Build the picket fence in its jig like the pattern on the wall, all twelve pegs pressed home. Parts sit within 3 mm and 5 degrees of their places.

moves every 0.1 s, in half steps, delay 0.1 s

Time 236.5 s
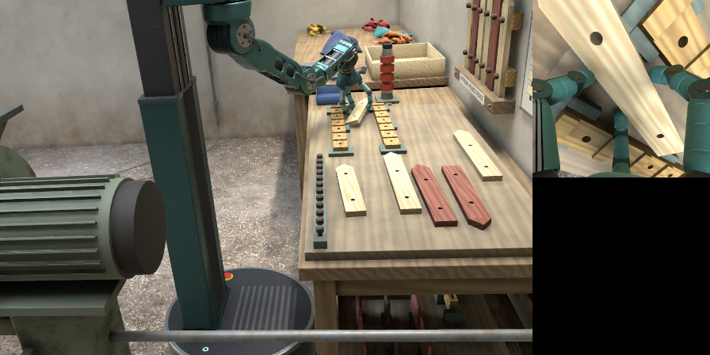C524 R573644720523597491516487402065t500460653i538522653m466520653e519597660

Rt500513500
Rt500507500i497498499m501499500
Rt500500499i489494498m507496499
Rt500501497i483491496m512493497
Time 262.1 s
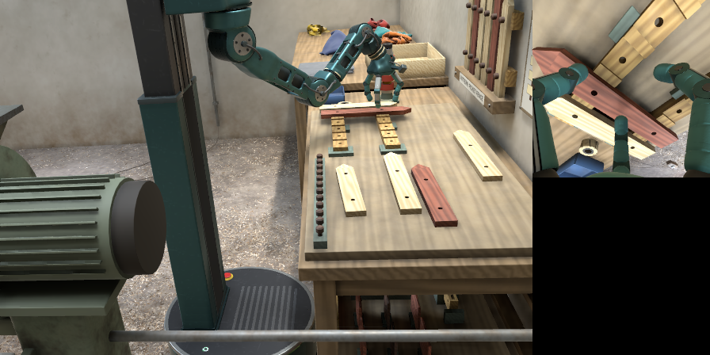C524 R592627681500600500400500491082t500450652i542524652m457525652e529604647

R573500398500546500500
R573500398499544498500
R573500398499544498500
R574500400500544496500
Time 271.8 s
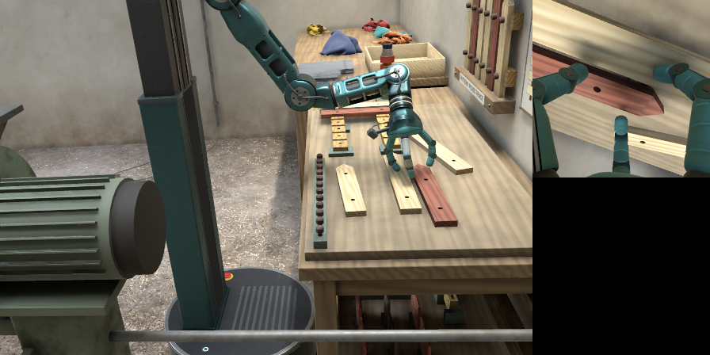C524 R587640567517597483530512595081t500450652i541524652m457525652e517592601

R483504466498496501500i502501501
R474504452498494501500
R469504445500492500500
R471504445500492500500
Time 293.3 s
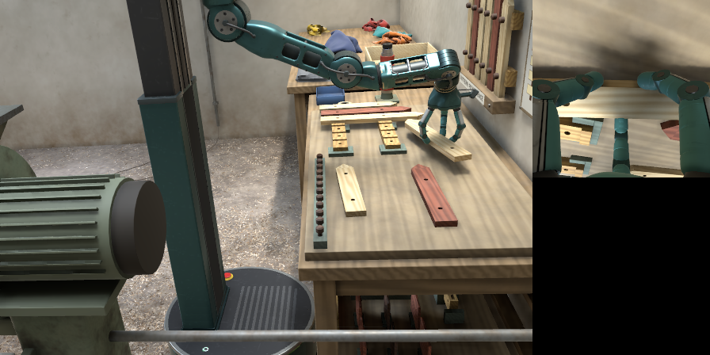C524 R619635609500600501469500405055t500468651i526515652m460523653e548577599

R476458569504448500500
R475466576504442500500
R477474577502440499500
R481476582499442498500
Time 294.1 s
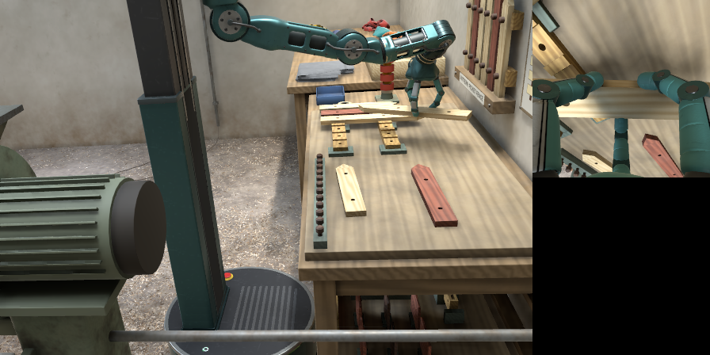C524 R612621641502600500548499412055t500468651i526515652m460523653e553564617

R510460573485450478500
R514462561485448476500
R518468549485448476500
R521474535487448475500
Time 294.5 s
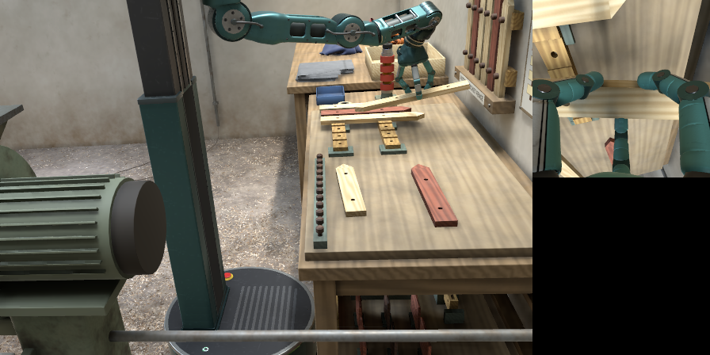C524 R614613657520598494576480439055t500468651i526515652m460523653e553556631

R524480525487448477500
R524488512486448480500
R523492504485446482500
R518502496484444487500
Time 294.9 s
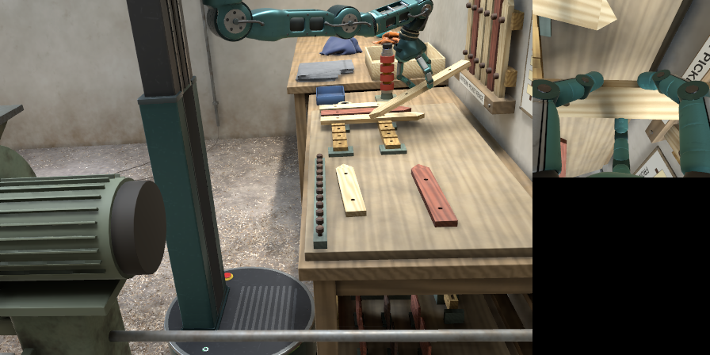C524 R620608663539592496589461474055t500468651i526515652m460523653e551552637

R515504490486444490500
R512510485485444495500
R508514480484442497500
R501518478481442501500
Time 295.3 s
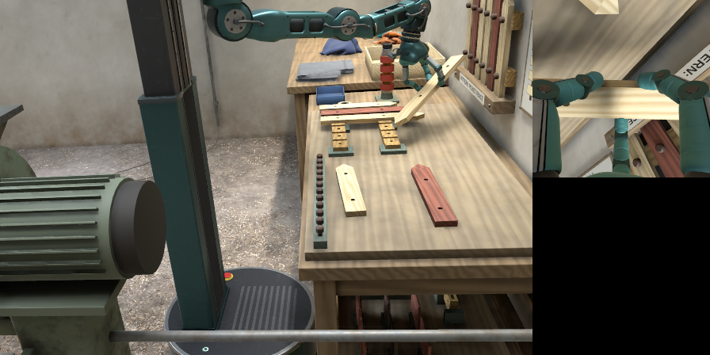C524 R623610661546589504587454517055t500468651i526515652m460523653e551553638

R494522477481444505500
R488524474482444509500
R483526472481444511500
R478526474482446515500
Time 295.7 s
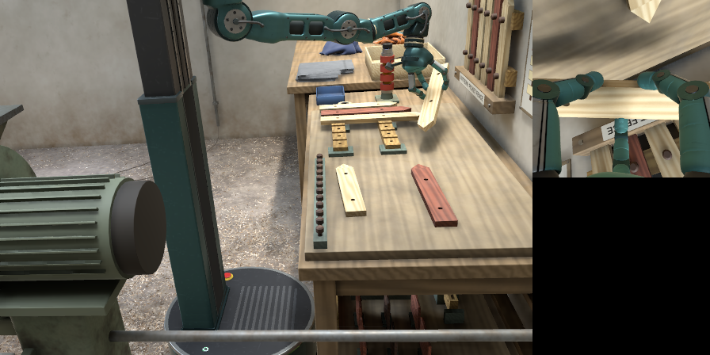C524 R623615656540591511572461557055t500468651i526515652m460523653e551556637

R472528476481448518500
R468528478479448518500
R463528482480446520500
R461526487482446521500
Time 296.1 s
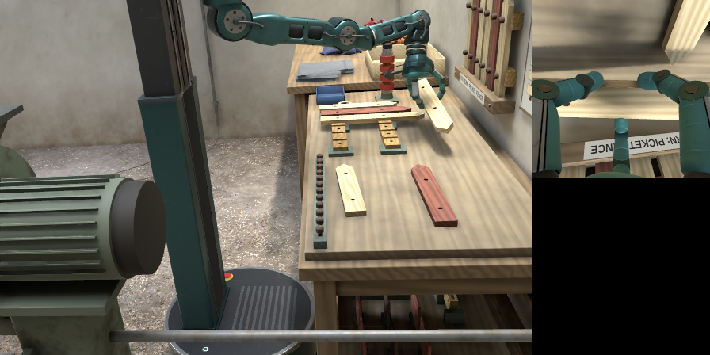C524 R617621651524597511547479586055t500468651i526515652m460523653e550561636

R460522491482448521500
R461520498483446517500
R461516504486444514500
R459510511491442510500
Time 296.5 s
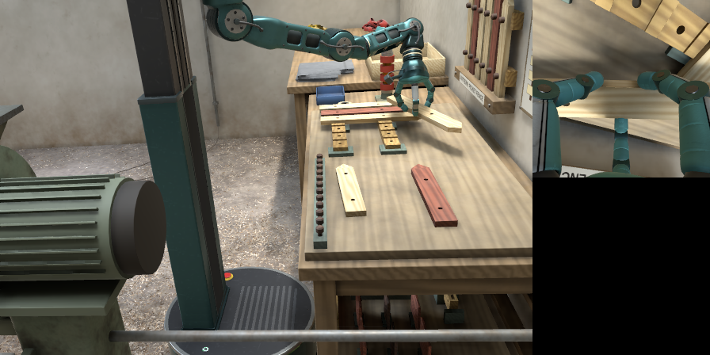C524 R608626648506600504511496599055t500468651i526515652m460523653e546570638

R457500516494442507500
R450494521496442501500
R443488523499440498500
R433488527501440497500
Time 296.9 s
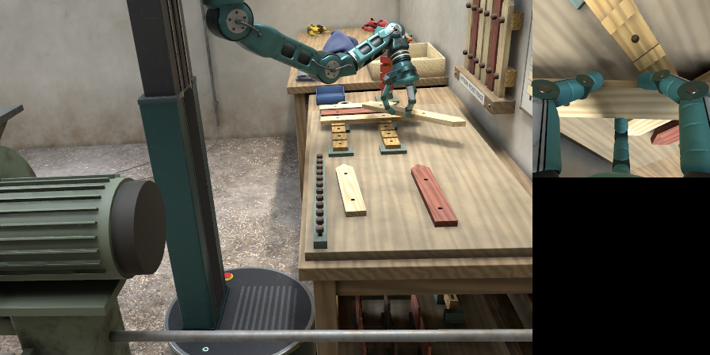C524 R598627651500600499468501595055t500468651i526515652m460523653e536586640

R426492530503442497500
R420510532502444499500
R419530530500448500500
R436540522498460501500
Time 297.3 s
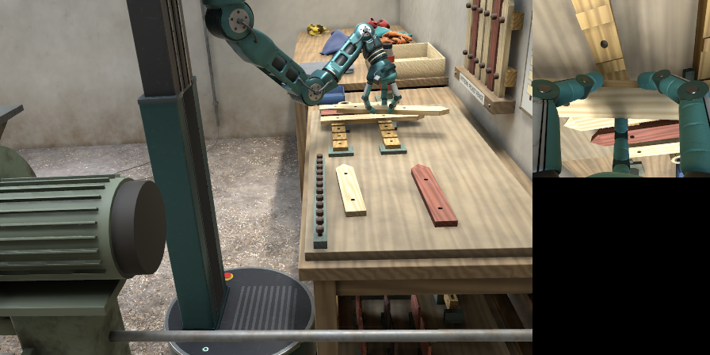C524 R583627658502600501431501572055t500468651i526515652m460523653e521602639

R456538514498476501500
R477522506500488500500
R492508501
hold
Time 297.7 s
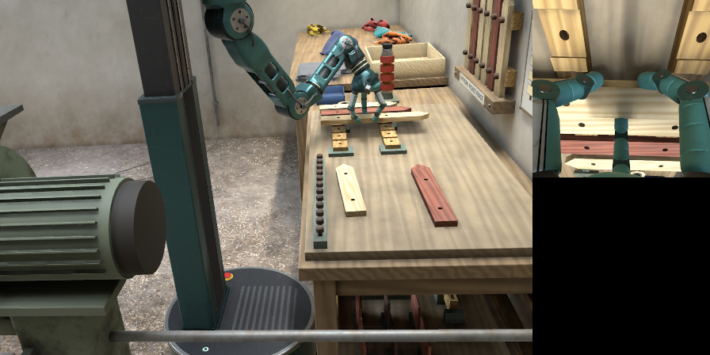C524 R572634661502600500417502556055t500468651i526515652m460523653e511610636

hold
R503510501513502500500
R504520500522502501500
R503522497519502499500
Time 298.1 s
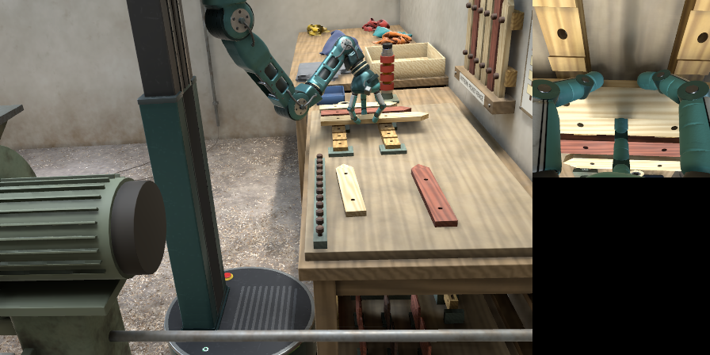C524 R572635661502600504417500556055t500468651i526515652m460523653e510611635

R500518496510500498500
R500510494
R499504492
R499500498491500499500
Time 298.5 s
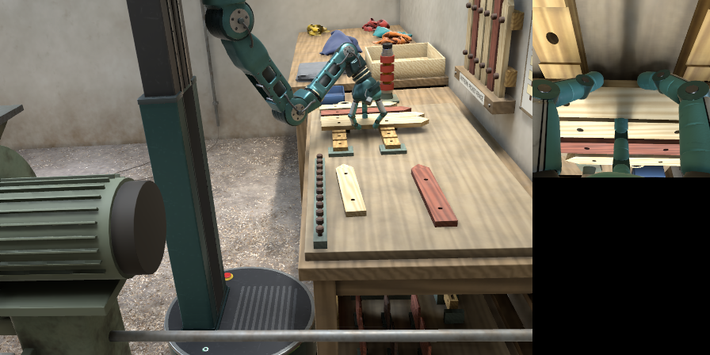C524 R573639661502599513417495556055t500468651i526515652m460523653e508613631

R500500504481500501500
R500502506480500503500t500503499
R500502506484500502500
hold
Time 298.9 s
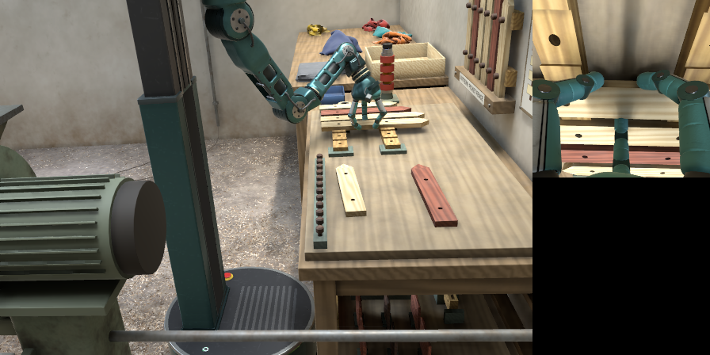C524 R573640661501600502417500556055t500469651i525515651m459523653e509611634

hold
hold
hold
R498502501
Rt500499500i498499499m511494498
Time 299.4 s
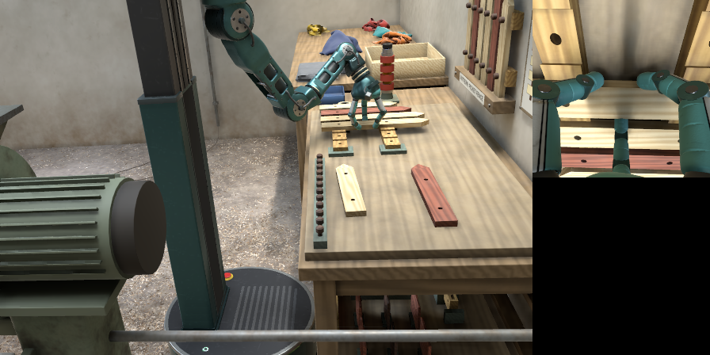C524 R573640661502600499417502556055t500469651i525515651m459523653e510611636

Rt500491501i508504501m505497499
Rt500486501i514508501m501499500
Rt500487501i514508501
R500500500t500492500i511506500
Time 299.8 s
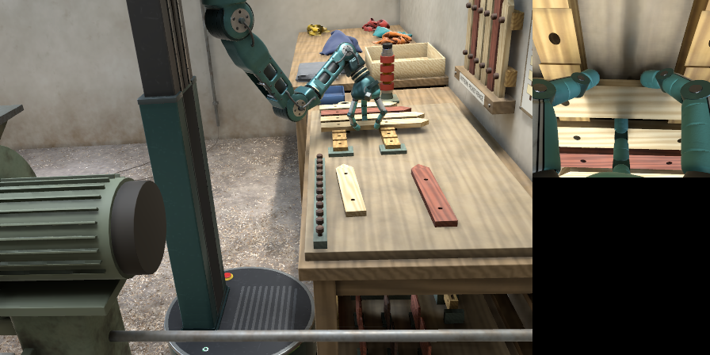C524 R572640661502600499417502556065t500461652i532518652m460523653e509611635

Rt500497500i504502500
Rt500499500
hold
hold
R501500502
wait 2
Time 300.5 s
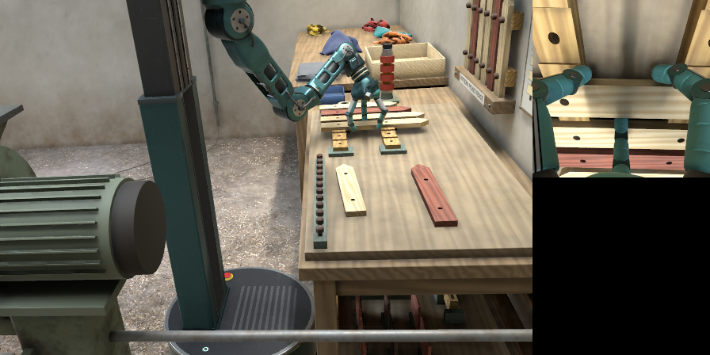C524 R572640661501600499418502557076t500454652i540523652m460523653e509611636

R501500502m500500499
hold
Rt500499501
R501500502
hold
R501500502m499501501
R501490502
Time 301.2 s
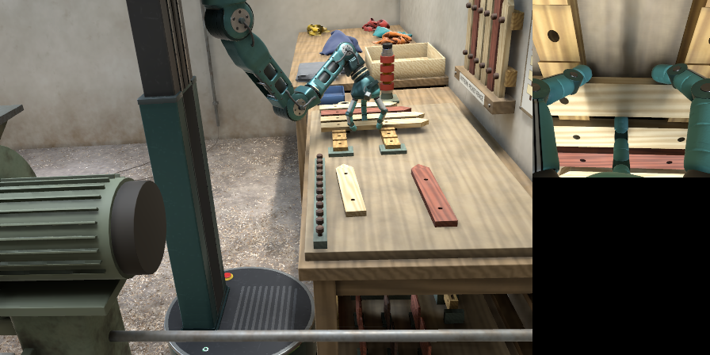C524 R572640662501600499418502557075t500454653i540523652m461522652e510611636

R501478502
R500464500t500500499
R504458494500502500500t500498499i502501500m498501500
R528456472501516502500t500497500m497502500
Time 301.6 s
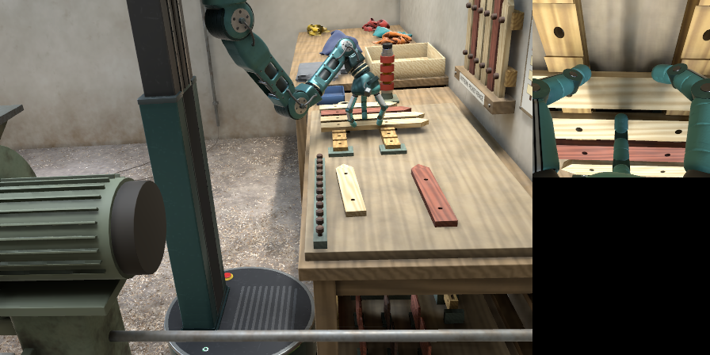C524 R572636662502600499417502556076t500454653i540523652m460523653e511609637

R555460448501534502500m498501500
R577468425501548502500t500499500
R586476410501558502500
R585486409500562500500
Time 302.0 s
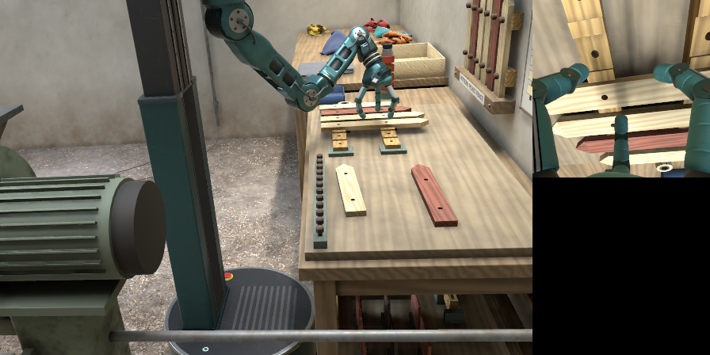C524 R583627652500600499432501573081t500451653i542524652m458524653e521603636

R580496411499560498500
R571504414499560498500
R564506419498562501500
R552508423498560501500
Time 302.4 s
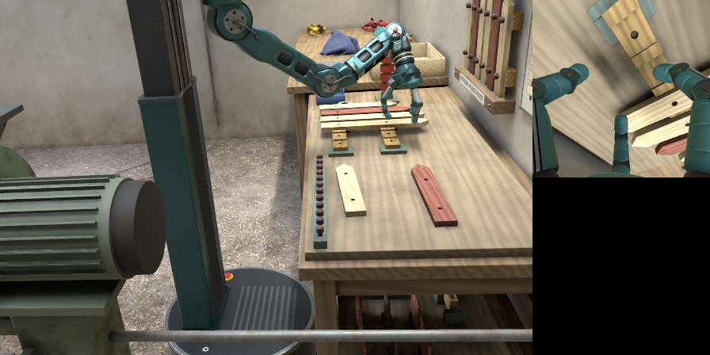C524 R600626633500600500471500596081t500451653i542524652m458524653e537591630

R542508425499560498500
R533506428502560495500
R528500432504560492500
R524496438505560490500
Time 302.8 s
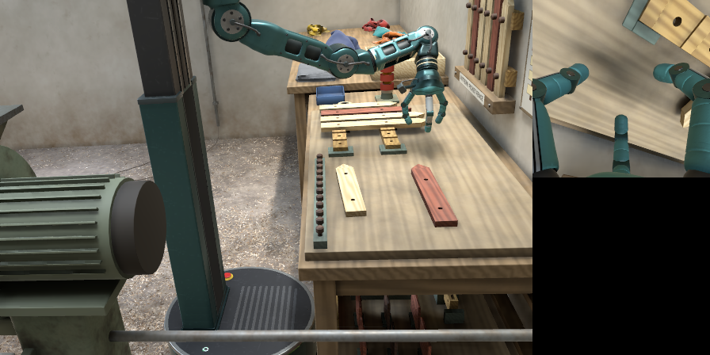C524 R610627617500600500517500599081t500451653i542524652m458524653e548575622

R524492444507560485500
R527490452510558481500
R529488457511556479500
R529486464511556479500
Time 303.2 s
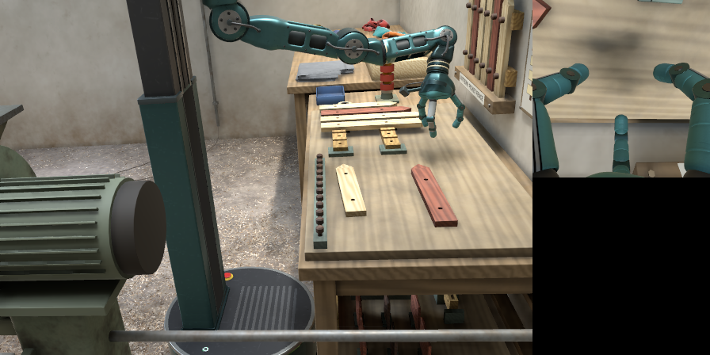C524 R616626604511599504557491581081t500451652i542524652m458524653e554564612

R529486468514556480500
R529486474514556480500
R527488479513556482500
R522490485513556484500
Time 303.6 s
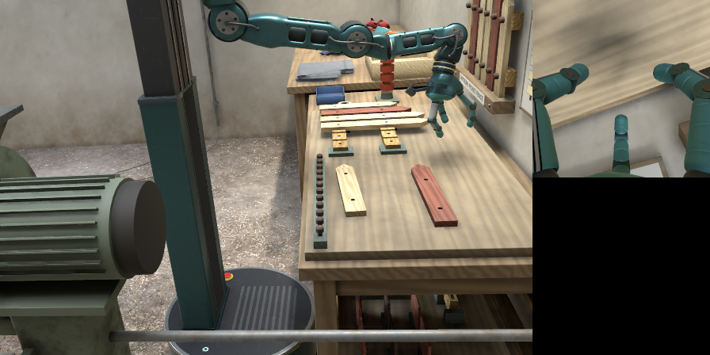C524 R623623597528596505583473550081t500451652i542524652m458524653e555559605

R517492487514558486500
R510496492514558491500
R506496493515558494500
R502498495516558498500
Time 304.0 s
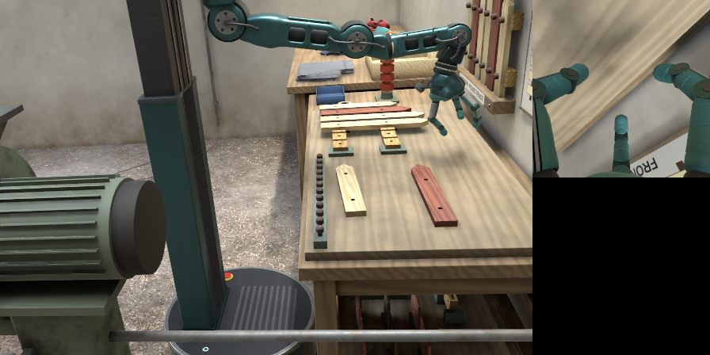C524 R627621595538592500592462508081t500451652i542524652m458524653e555558601

R497502497515560501500
R490504497515560505500
R484508497516558509500
R481504494515558512500
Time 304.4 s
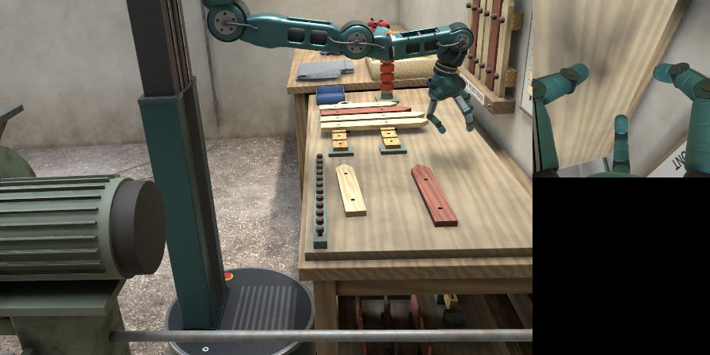C524 R626622594536593493586464463081t500451652i542524652m458524653e555558598

R473508491516556515500
R470508483517556517500
R467508474515556518500
R465508462516556520500
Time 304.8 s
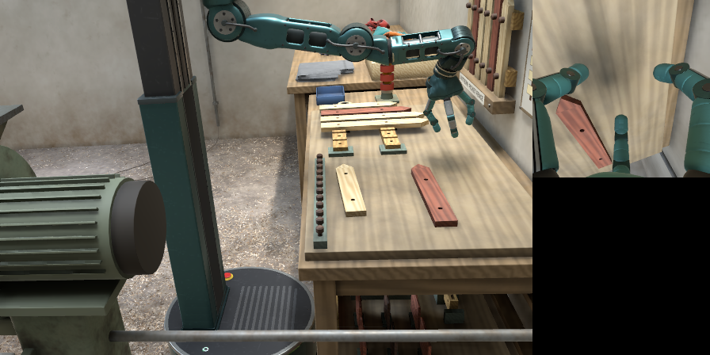C524 R621623592522597492565479427081t500451652i542524652m458524653e554559594

R462508448516556520500
R462506433514556516500
R459508419512556515500
R460504408510558511500
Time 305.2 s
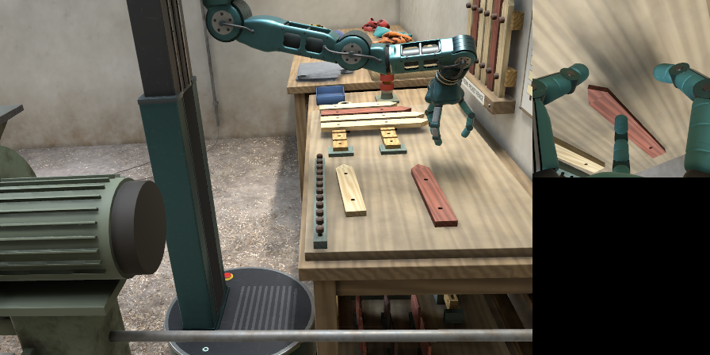C524 R612625581506600497530495405081t500451652i542524652m458524653e551564584

R460502404507560508500
R462504403503560503500
R463508405500560500500
R463518411498558501500
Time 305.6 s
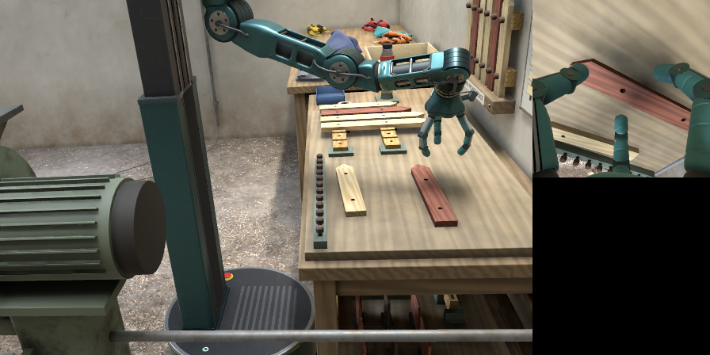C524 R604626561500600502487502401081t500451652i542524652m458524653e543572572

R466528419498556501500
R472534436498544501500
R481534456496528501500
R491520476496514501500
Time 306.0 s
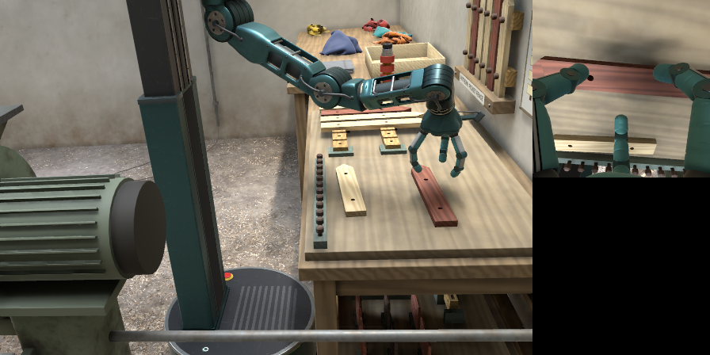C524 R597631544500600501449501414081t500451652i542524652m458524653e534581565

hold
R500500500499500498500
hold
hold
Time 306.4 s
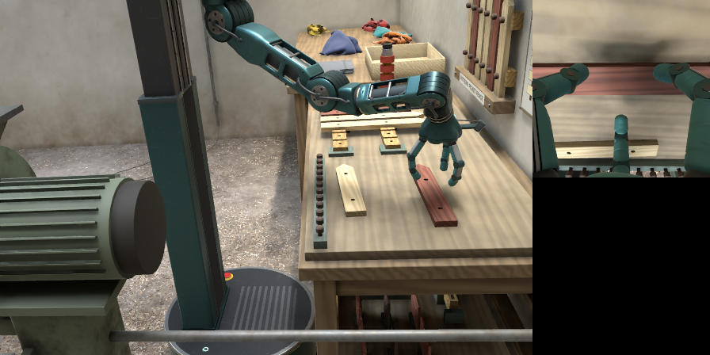C524 R596634541500600500444500417081t500451652i542524652m458524653e532582564

R499520503
R499540503
R498546501
R500538500
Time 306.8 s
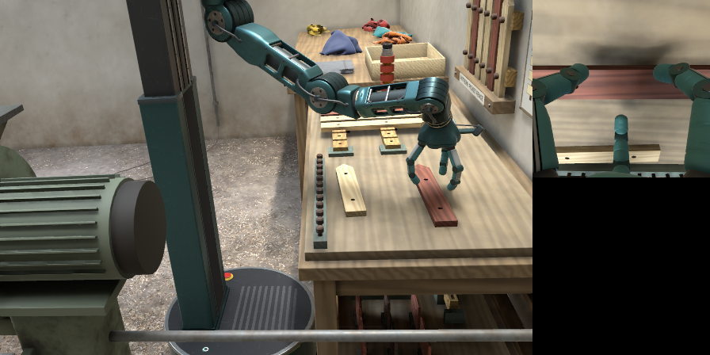C524 R595638541500600500444500417081t500451652i542524652m458524653e532584564

R500530500
R500522500
hold
R500502500
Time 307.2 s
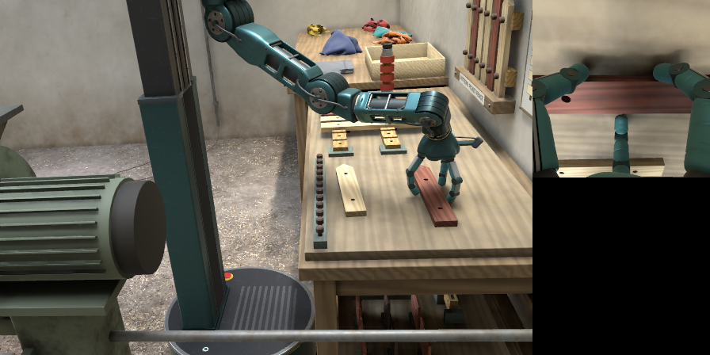C524 R595645541500600500444500417081t500451652i542524652m458524653e532583564

R500500500
Rt500503500i498499500m502499500
Rt500508500i493496500m507496500
Rt500512500i490494500m510494500
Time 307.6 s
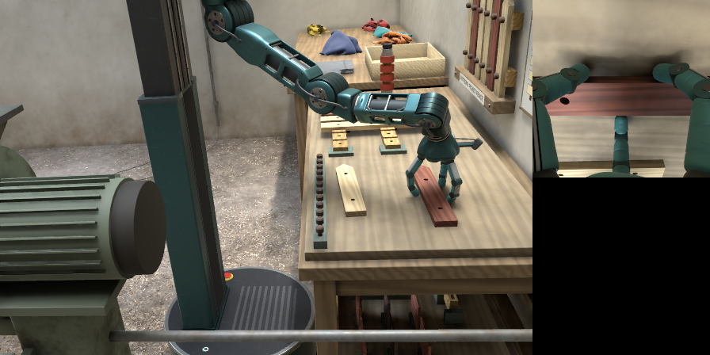C524 R595645541500600500444500417079t500453653i541524652m459524653e532584564

Rt500512500i490494500m511494500
Rt500499500i489494500m500500499
Ri489494500
Ri488493499m501500499
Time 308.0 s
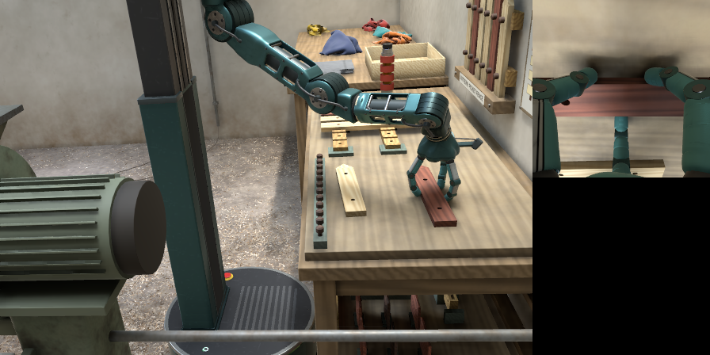C524 R595645541500600500444500417065t500460653i532519653m461522653e532584564

Rt500503500i498499499
Rt500507499i496498497m507496499
Rt500510498i492495496m512493498
Rt500509498i489494496m514492497
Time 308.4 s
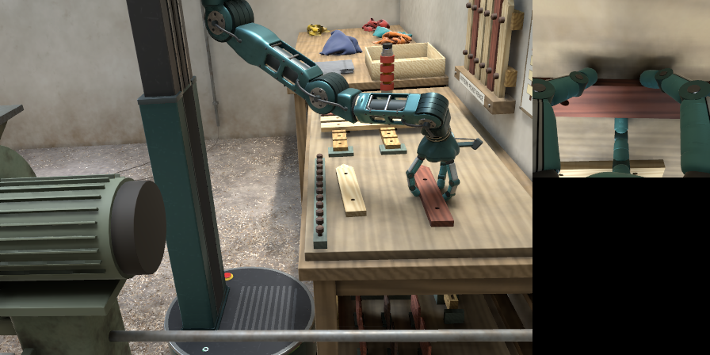C524 R595645541500600500444500417061t500462652i528516652m460523653e532584564

hold
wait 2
R500496500
R500488500e500488500
R500476500e500474500
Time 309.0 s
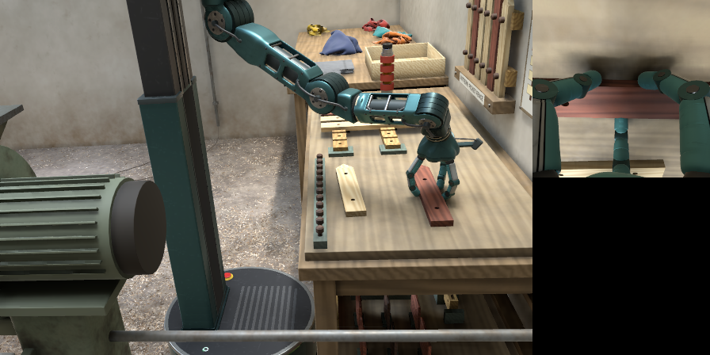C524 R595645541500600500444500417057t500466652i526515652m460523652e532584564

R500464500e500462500
R498454501e501458502
R500446500e501456502
R500446500e501458502
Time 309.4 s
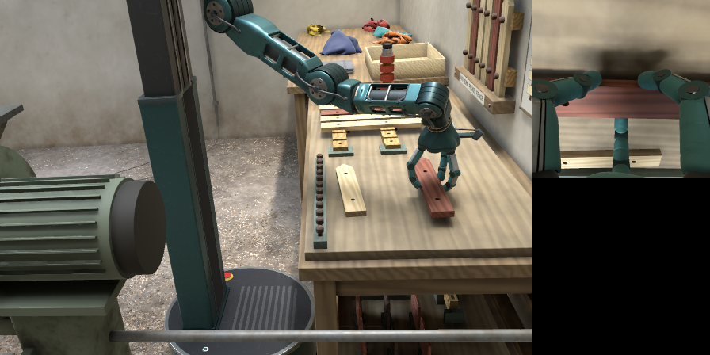C524 R595638541500600500444500417057t500466652i526515652m460523652e532577564

R500452500e501458502
R498456501e501458502
R498458501e500456500
R500458500e502454499
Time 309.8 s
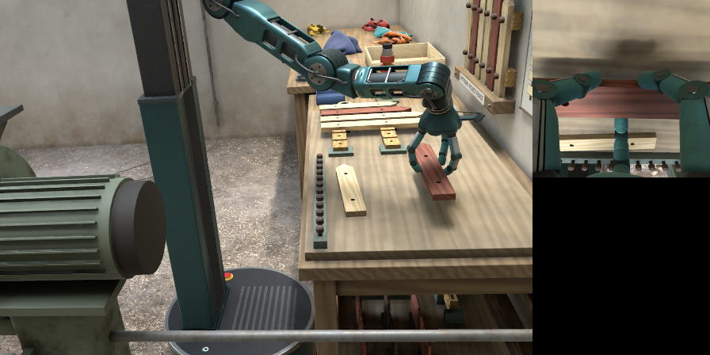C524 R595627541500600500444500417057t500466652i526515652m460523652e532567564

R500456500e502456499
R500456500e501458502
R501456502e501458502
R501458502e501458502
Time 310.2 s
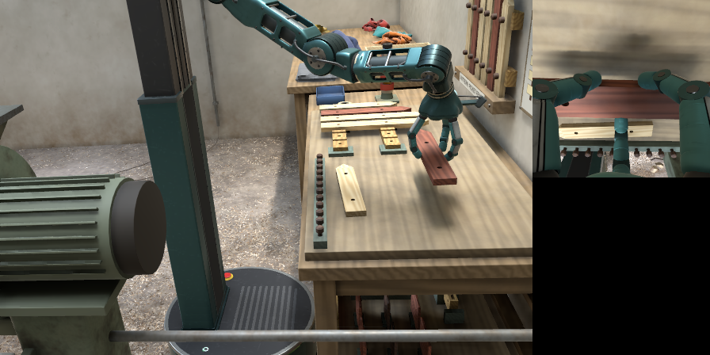C524 R595618541500600500444500417057t500466652i526515652m460523652e532558564

R500458500e500458500
R498458501e500458500
R498456501e500456500
R500456500e500454500
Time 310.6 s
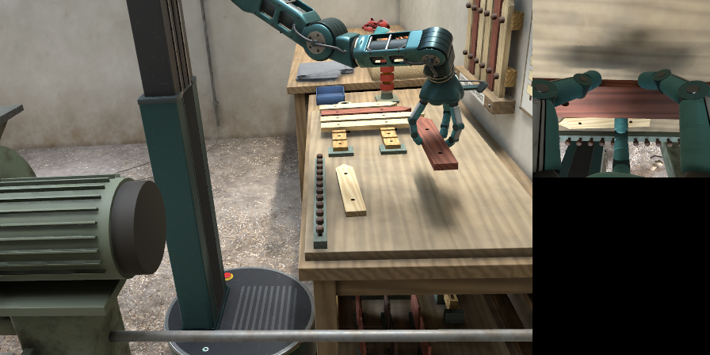C524 R595609541500600500444500417057t500466652i526515652m460523652e532549564

R500462500e502454499
R500470500e502458499
R500482500e502474499
hold
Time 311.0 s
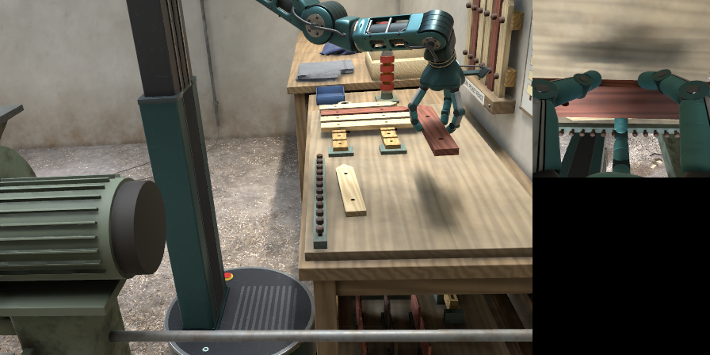C524 R595601541500600500444500417057t500466652i526515652m460523652e532539564

hold
hold
hold
R503502518498486501500
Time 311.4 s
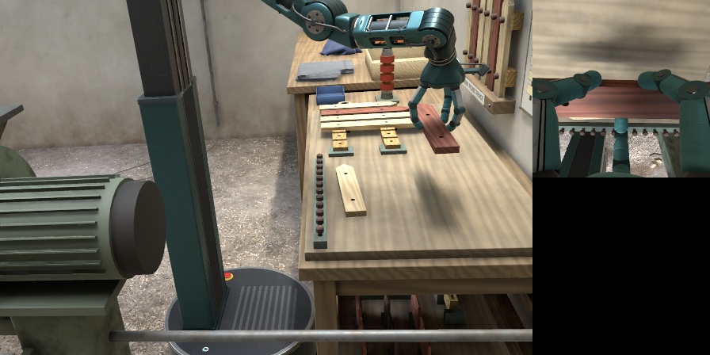C524 R595600541500600500444500417057t500466652i526515652m460523652e532539564

R503506537498470501500
R504510556500456500500
R505512566502446499500
R505510571502442499500
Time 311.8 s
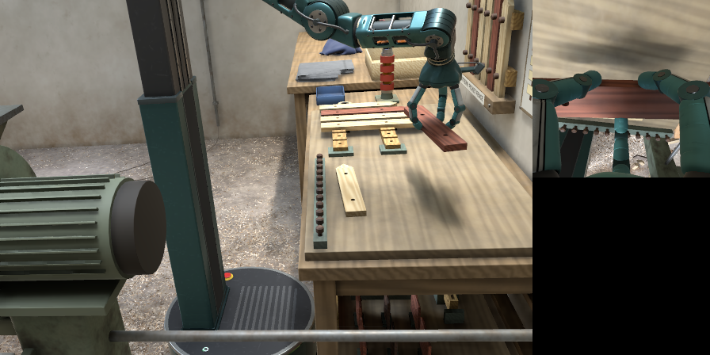C524 R596602547500600499461499408057t500466652i526515652m460523652e534539567

R505506566499440498500
R507502559495440498500
R512498555492440496500
R518496549490440495500
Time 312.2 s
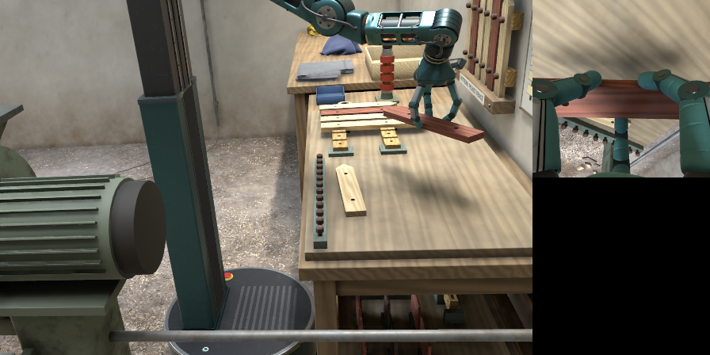C524 R597604562502600498505498400057t500466652i526515652m460523652e538538574

R522494541488442496500
R523492532485442495500
R521494527485442495500
R518496519485442495500
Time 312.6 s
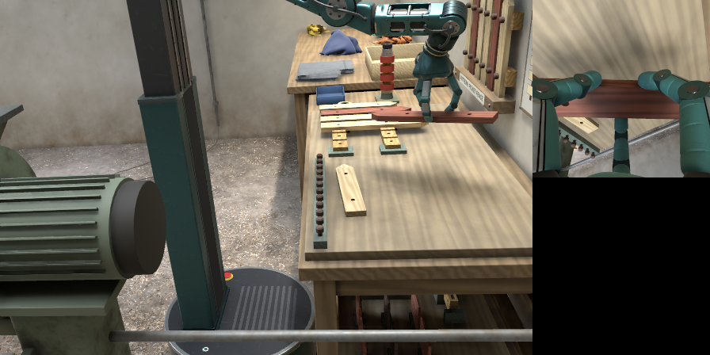C524 R602603571508599491547489413057t500466652i526515652m460523652e544534582

R516498513485442495500
R510502509489440498500
R505506507489440500500
R501510502492440501500
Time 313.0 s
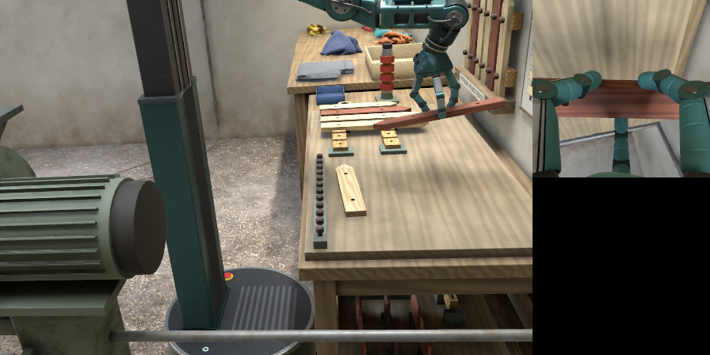C524 R605603574516598487579479443057t500466652i526515652m460523652e547531587

R494516500494440502500
R490516502496440506500
R484518504496442508500
R482518503497442510500
